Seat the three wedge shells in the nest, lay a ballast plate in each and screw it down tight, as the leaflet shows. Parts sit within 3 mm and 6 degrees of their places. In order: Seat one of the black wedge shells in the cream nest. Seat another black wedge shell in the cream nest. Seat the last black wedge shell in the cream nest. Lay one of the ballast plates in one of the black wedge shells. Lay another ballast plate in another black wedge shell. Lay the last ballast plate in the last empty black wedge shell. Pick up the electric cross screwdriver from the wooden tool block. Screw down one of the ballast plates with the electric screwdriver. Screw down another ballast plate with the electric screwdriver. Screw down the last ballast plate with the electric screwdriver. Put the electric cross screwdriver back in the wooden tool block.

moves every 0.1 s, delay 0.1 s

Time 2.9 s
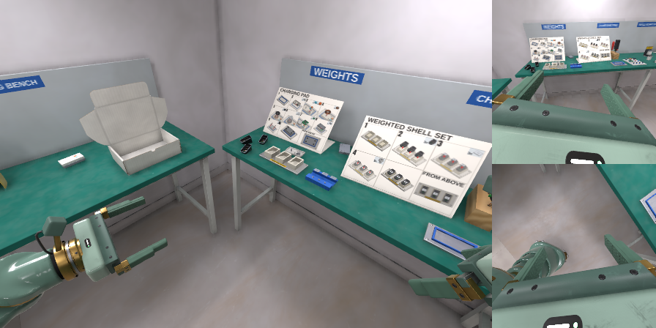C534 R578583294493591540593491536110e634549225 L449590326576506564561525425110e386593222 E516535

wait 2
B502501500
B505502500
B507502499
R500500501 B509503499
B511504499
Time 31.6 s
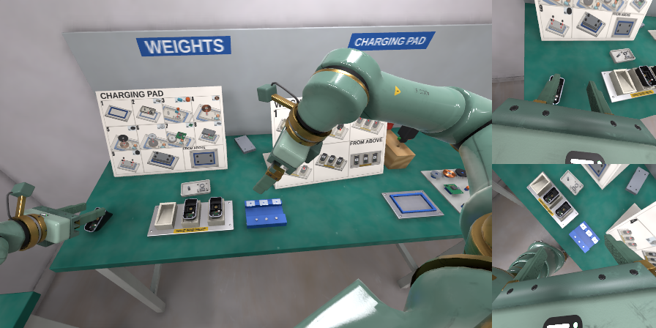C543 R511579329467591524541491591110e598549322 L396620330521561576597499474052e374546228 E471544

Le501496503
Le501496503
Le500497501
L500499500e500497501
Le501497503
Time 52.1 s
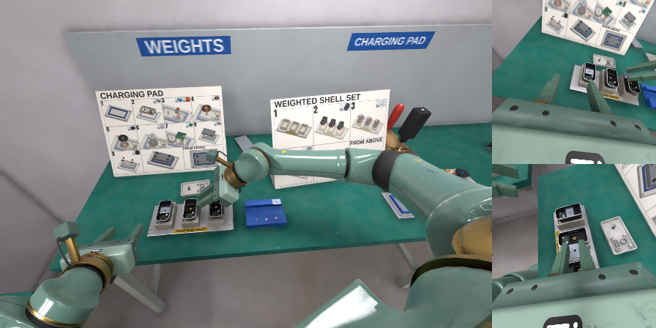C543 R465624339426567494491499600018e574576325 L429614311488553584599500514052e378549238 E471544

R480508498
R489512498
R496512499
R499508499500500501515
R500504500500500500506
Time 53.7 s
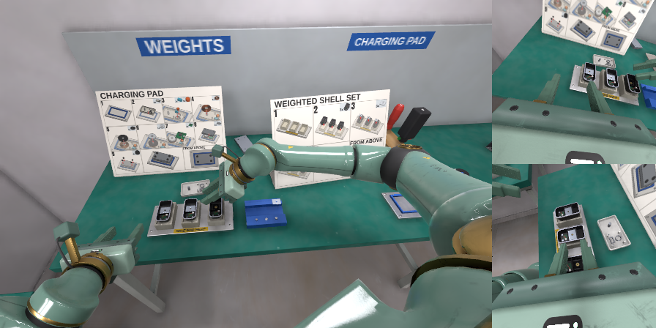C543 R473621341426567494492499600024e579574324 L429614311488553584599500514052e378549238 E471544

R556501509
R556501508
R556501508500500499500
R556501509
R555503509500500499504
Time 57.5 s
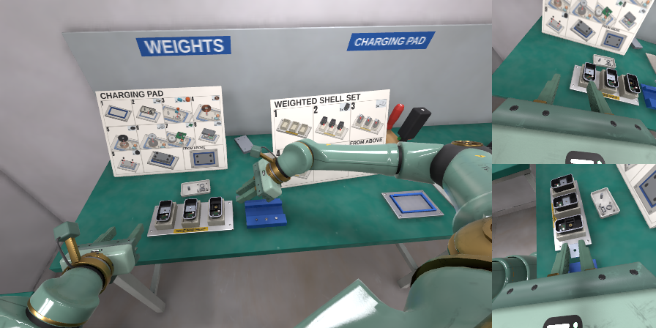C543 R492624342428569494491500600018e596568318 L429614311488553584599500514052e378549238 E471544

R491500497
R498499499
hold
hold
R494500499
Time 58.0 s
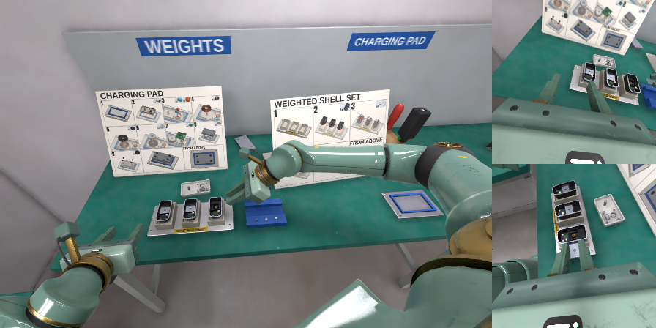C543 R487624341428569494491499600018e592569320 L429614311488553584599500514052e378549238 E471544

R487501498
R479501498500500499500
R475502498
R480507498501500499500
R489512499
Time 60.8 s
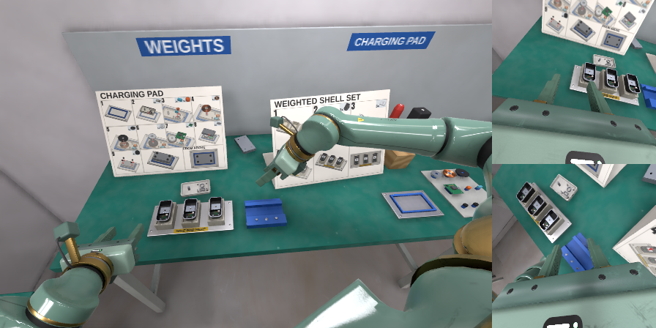C543 R513608349448584512545515588048e607553314 L429614311488553584599500514052e378549238 E471544

R540488509493516494500
R540488510494516493504
R540488510494516493500
R540489511493516493504
R540489511493516493500
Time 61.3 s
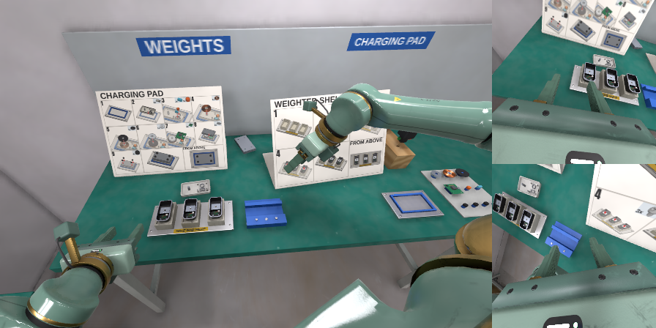C543 R535601355462591516571518568057e615543306 L429614311488553584599500514052e378549238 E471544

R540489512494516493500
R542488513494516493500
R545488515494515493500
R548487517494514493500
R550486519494513494505
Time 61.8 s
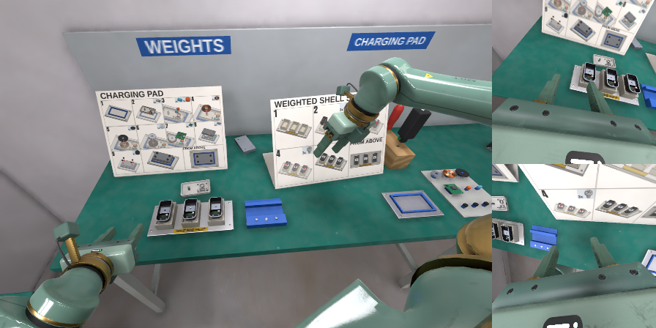C543 R558595361478597514590514541061e619539301 L429614311488553584599500514052e378549238 E471544

R551486521495513494500
R551487521495513494500
R551487522495513494500
R550487524495513493500
R547488523495513493500
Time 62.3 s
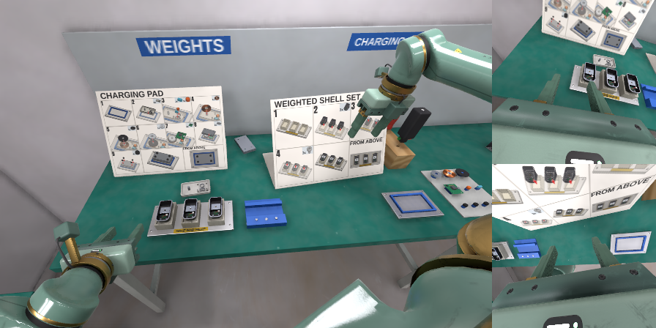C543 R585587372490599507598508516066e618539302 L429614311488553584599500514052e378549238 E471544

R543489521496512494503
R533492515497509495500
R521495510498505497495
R511497505499502498500
hold
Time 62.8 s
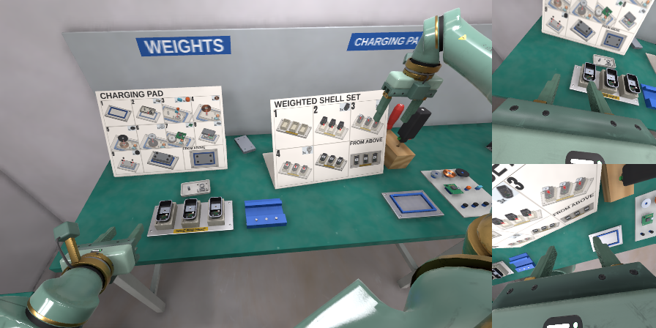C543 R605582382499600501600501497064e611543311 L429614311488553584599500514052e378549238 E471544

hold
R499500500500500499500
hold
hold
hold
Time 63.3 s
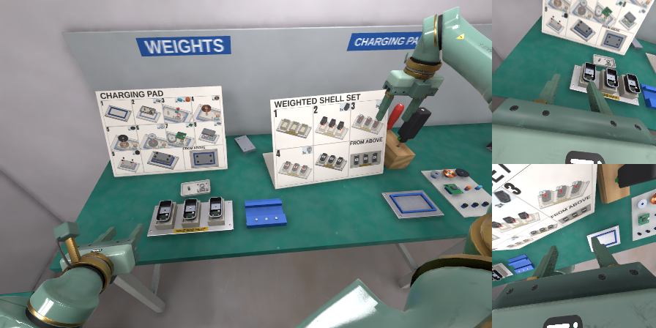C543 R606582382500600501600500496064e610543312 L429614311488553584599500514052e378549238 E471544

B500499500
B498495502
B494490504
B491484506
B489479507
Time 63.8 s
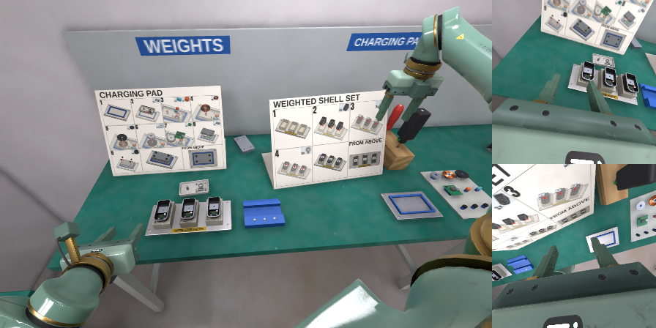C543 R606582382500600500600500496064e610543311 L429614311489553584599500514052e378549238 E471544

B487475509
R501500500 B485471511
B483467512
B481464512
B480462513
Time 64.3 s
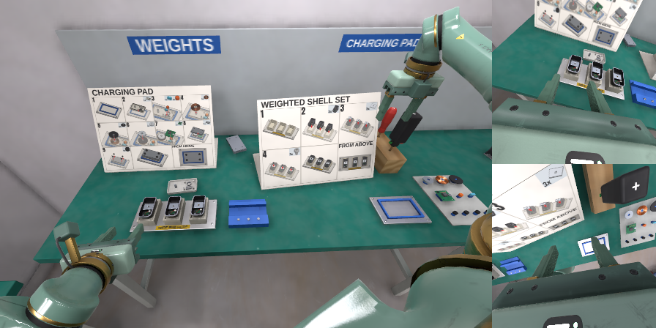C543 R606582382500600501600500496064e609543311 L429614311489553584599500514052e377549238 E471544

B479461514
B479460514
B479461514
B480462514
B481464513
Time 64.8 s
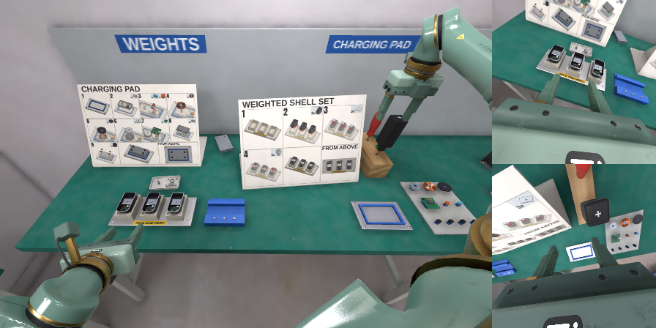C543 R606582382500600501600500496064e608543311 L429614311488553584599500514052e376549238 E471544

B482466512
B484470511
B486474509
B489478508
B491483506
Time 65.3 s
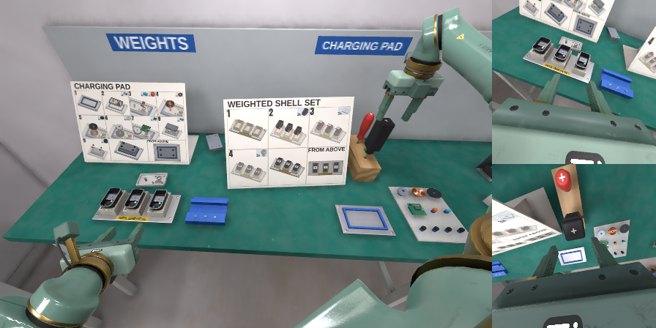C543 R606582382500600501600500496064e609543311 L429614311488553584599500514052e377549238 E471544

B494489504
B497494502
hold
hold
hold
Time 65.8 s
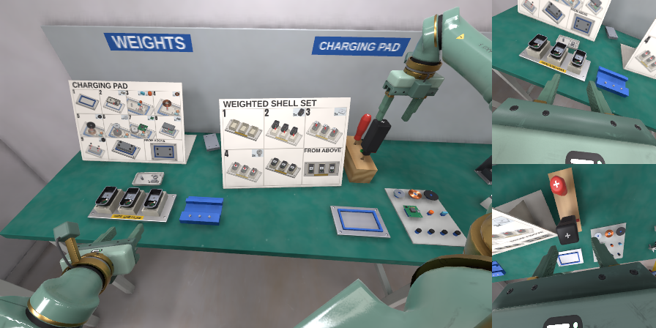C543 R606582382500600501600500496064e611543312 L429614311488553584599500514052e378549238 E471544

hold
R497505506500502500500
R494513512500503501497
R495528511500502501507
R498540507501501500497
R500542502
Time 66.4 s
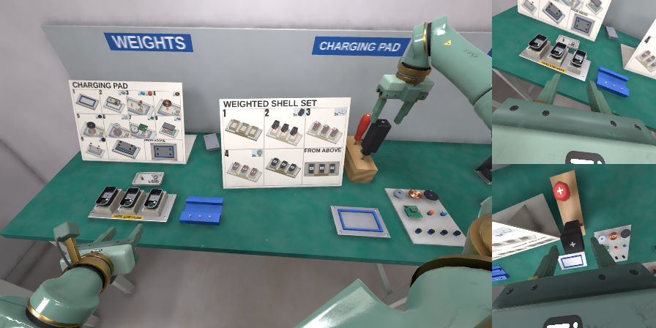C543 R604589386499600500600501493061e608545315 L429614311488553584599500514052e379549238 E471544

R500537500
R500527499500500500500
R500518499
R500508499
R500502500
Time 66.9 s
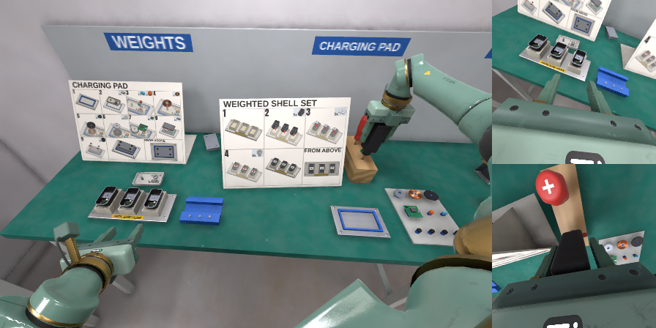C543 R604606387499600500600501493057e607551314 L429614311488553584599500514052e378549238 E471544

hold
R500500499500500500460
R500499499500500500460
R500499500500500500460
R501499500500500500490
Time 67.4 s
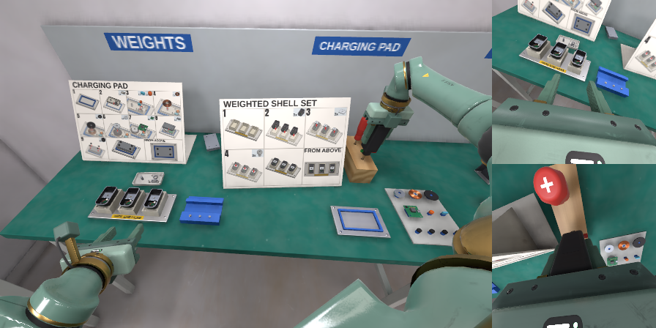C543 R604607387499600500600501493041e607551314 L429614311488553584599500514052e378549238 E471544

R500499500500500500490
R500499499501500500490
hold
R501499500500500500500
hold
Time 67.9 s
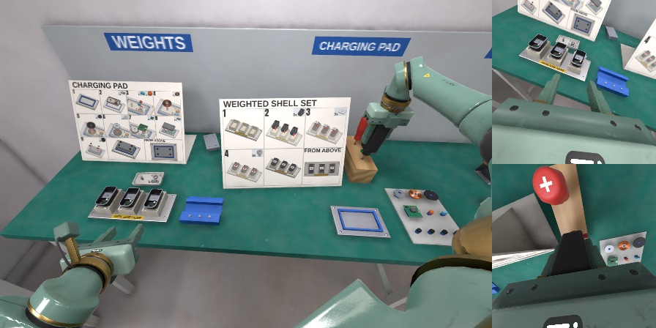C543 R604607387499600501600501493042e607551314 L429614311488553584599500514052e378549238 E471544

hold
R500499499
hold
hold
hold
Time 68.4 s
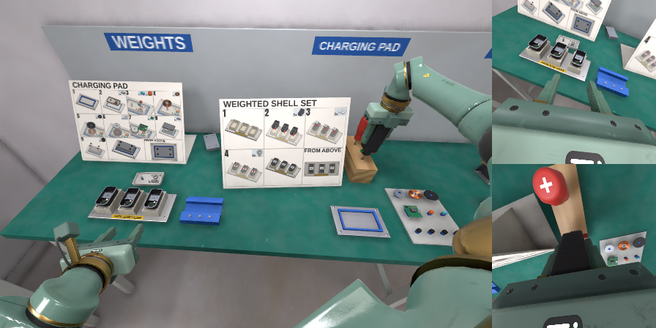C543 R604607387499600501600501493042e607551314 L429614311488553584599500514052e378549238 E471544

hold
hold
R501498499
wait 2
R500489499
R500479499
R500468499
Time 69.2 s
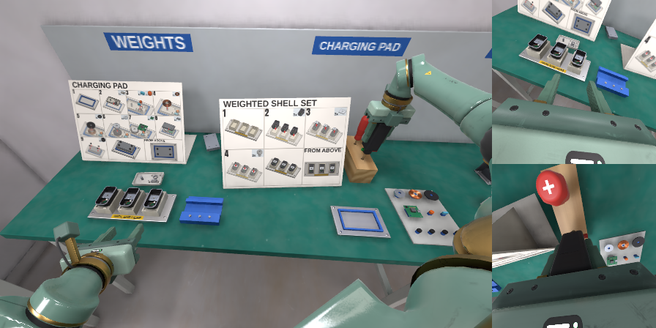C543 R604604386499600501600501493042e607551314 L429614311488553584599500514052e378549238 E471544

R500461500
R500458500
R498463498500499500500
R489474489500496500500
R479485479500492500500
